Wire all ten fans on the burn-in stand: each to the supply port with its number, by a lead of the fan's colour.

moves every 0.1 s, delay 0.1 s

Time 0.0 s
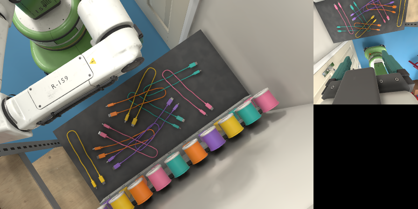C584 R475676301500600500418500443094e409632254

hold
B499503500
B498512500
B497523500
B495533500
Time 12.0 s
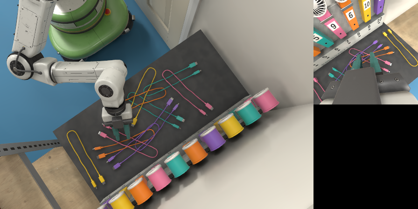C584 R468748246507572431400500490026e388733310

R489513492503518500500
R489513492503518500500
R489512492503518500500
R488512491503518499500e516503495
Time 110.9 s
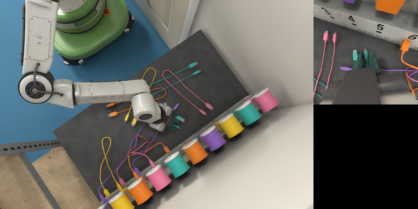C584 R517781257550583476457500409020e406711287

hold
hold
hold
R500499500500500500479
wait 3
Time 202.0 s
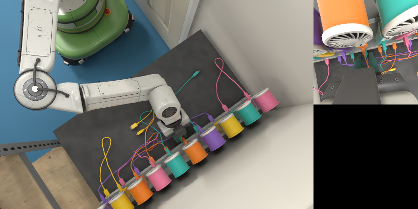C584 R519747246526586457414500450020e421676277

R483504501500519500500
R483503501500519500500
R482503501500520501500e503502500
R482503501500520501500
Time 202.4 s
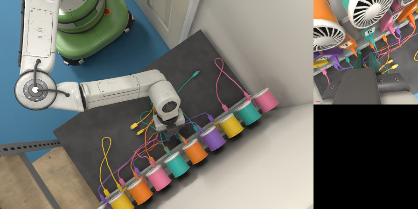C584 R512748247512586451403501476020e421678277

R483503501499519500500
R483503501499519500500
R482503501500519500500
R482504502500519500500e502503500
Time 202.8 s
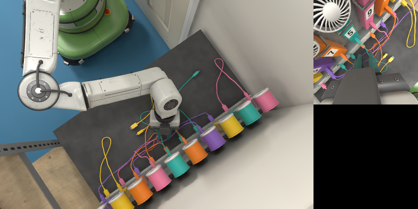C584 R504750247497586449400500505020e422680277

R482507502500519500500
R483511502500519501500
R483515502500519501500
R483517502500519500500
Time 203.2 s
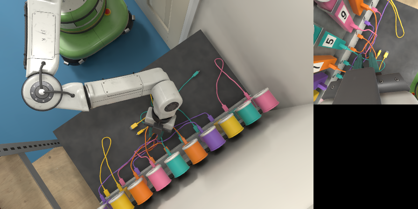C584 R496754248483586452406500533020e422683278

R482519502500519500500e501515502
R482520502499519500500e502514502
R483519502499519500500e503514502
R483520502500519500500
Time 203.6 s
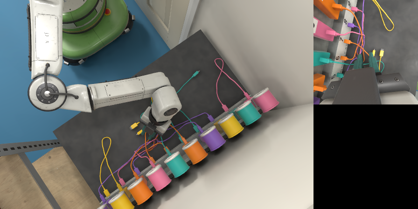C584 R489762249470586458419500559020e423690278

R483519503500519500500
R485521503500517501500
R488525502500513500500
R492522501500509500500e502512503
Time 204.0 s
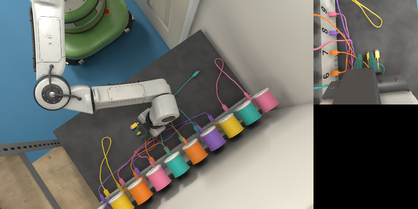C584 R482771249460586468437500578020e423698280

R496510501
hold
hold
hold
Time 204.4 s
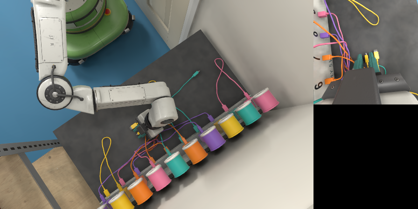C584 R481775250458586470442500581020e424701281

R500503500502500498500
R500507500503500495500
R500508500504499494500
R501507500504499494500
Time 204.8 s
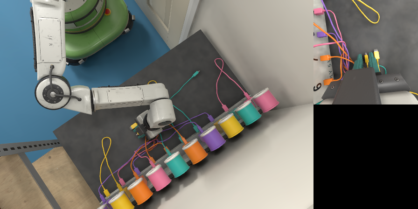C584 R481777250461588472442500581020e422702281

R501508500504500494500
R500508501504500494500
R503507503503499496500
R506506504502500498500
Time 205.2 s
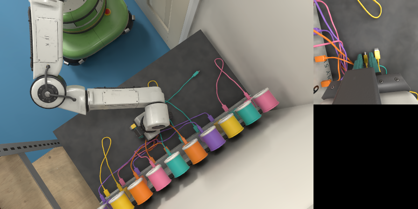C584 R481781250470593478441500581020e418704282

R504503503501500499500
hold
hold
R500500500
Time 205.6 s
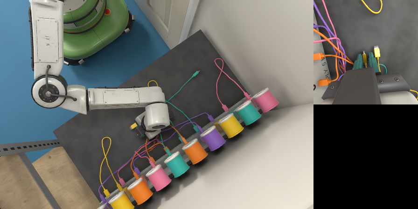C584 R482782251471593479441500581020e418706283

hold
R501500500498500502500
R502500500497501503500
R502500500497501504500
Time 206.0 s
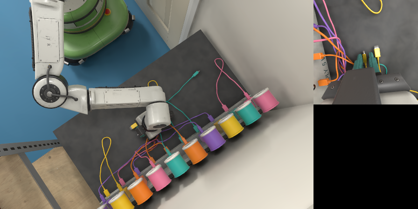C584 R482782251470593478441500581020e419706283

R502500500497501504500
R502501500497501505500e512498499
R502501500497500505500
R502500500497500504500
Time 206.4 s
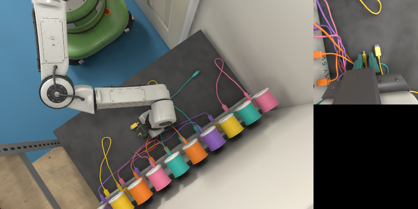C584 R483783251463589474442500582020e424706282

R502500500497501504500
hold
hold
hold
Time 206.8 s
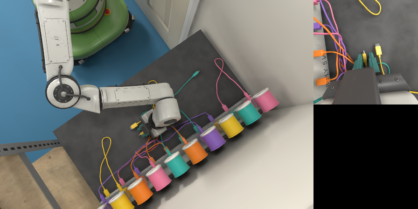C584 R484783251459587471443500582020e428706282

R500500501500500500479
hold
hold
hold
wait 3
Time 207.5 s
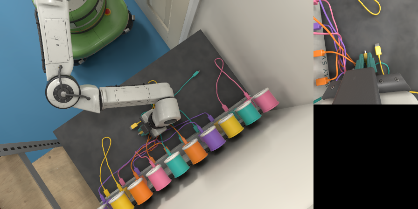C584 R484783251459587472443500582010e428706282

hold
R499492499500499501500
R498478499499498502500e498485495
R499470500497495503500
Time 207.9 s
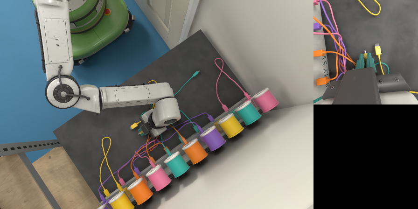C584 R484782251458586471443500582009e428705282

R502472502495492506500
R504476504494491508500
R505478505493490508500
R504478505493490508500
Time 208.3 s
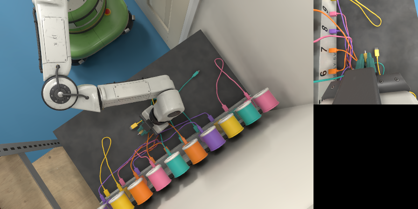C584 R485770252456581461434500576009e428698280

R504478504492490508500e509485497
R505479505492489507500e510484497
R505479505492489507500e509483497
R505479505492490507500
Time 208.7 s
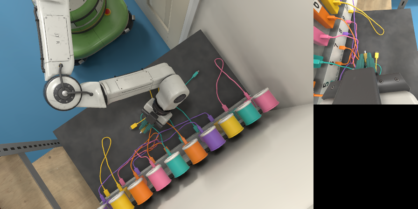C584 R486761254455570445423500564009e432692279

R505479505492490506500
R504478505491490505500
R504479506491490505500e509484499
R505480505491491505500e511479499
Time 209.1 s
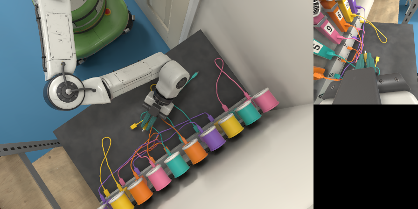C584 R488752256458558430414500551009e435686278

R504482505492492504500e513479500
R502487504495494503500e508482500
hold
hold
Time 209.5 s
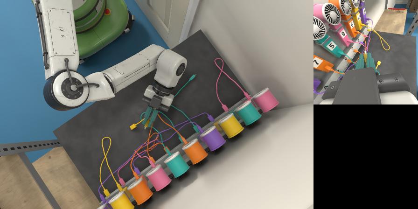C584 R490744258465547419409500540009e440677278

R500499500500500500500
hold
hold
R506501502501497499500
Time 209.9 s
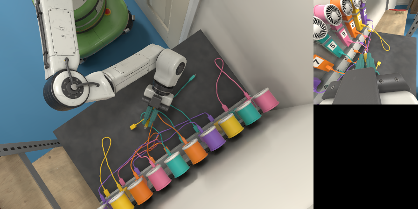C584 R490744258465547419408500540009e440677278

R515503504504492499500
R523505506506488498500
R528506507508485497500e502493499
R530506508509484498500e503491500
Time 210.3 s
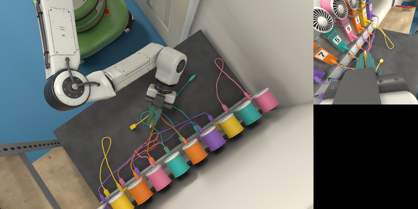C584 R496745259474552418405500530009e441677278

R531506509509483498500e502491500
R531507508509483498500
R531507508509483499500
R531506508509484500500e502496500
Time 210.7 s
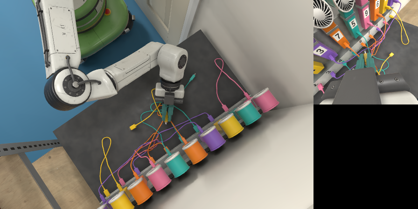C584 R509749263495563422400500506009e442673278

R531507509509484500500e503496500
R531507509509484501500e505497501
R531507509509484501500e505498501
R532506509509483502500e506498501
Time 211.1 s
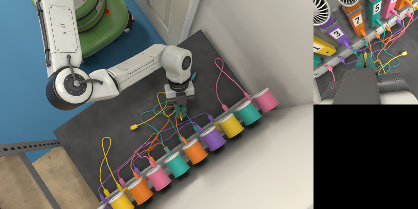C584 R523752266512572432402500482009e444672278

R531506509508483503500e508497501
R531507509508484503500e511498502
R532507510509484503500e514496503
R529506509508485503500
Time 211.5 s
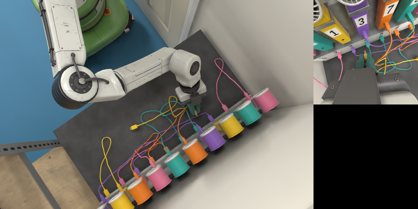C584 R536755270524581446409499458009e448671279

R524505508506488503500
R515504505504492502500
R507500503
hold
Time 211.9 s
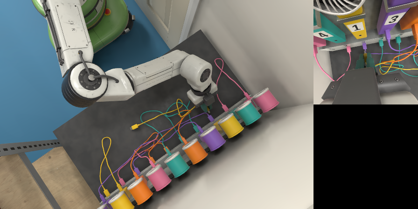C584 R547757273529586459418500443009e453671280

hold
R501498498
R507493489
R513488481e508490503
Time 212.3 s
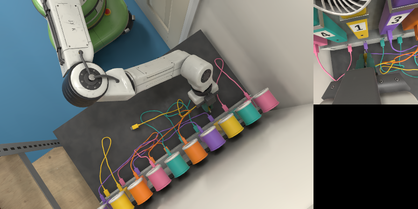C584 R547757273529586459418500442009e454671280

R514489481
R511493485
R508497488
R507498490
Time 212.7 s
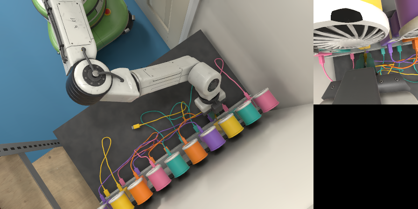C584 R552753266529587459418500442009e457668281

R507499490
R508500489
hold
R506500492
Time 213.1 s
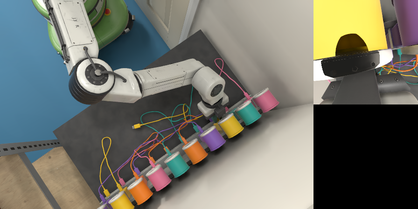C584 R554753263528587460418500442009e458669282

hold
hold
R502500497
R499500502e497499499
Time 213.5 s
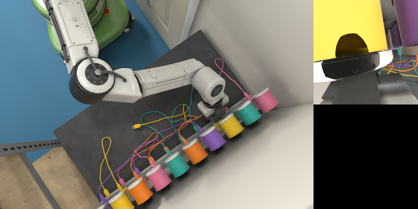C584 R554753263528587460418500443009e458669282

R498500503e500498500
Re500499500
hold
hold
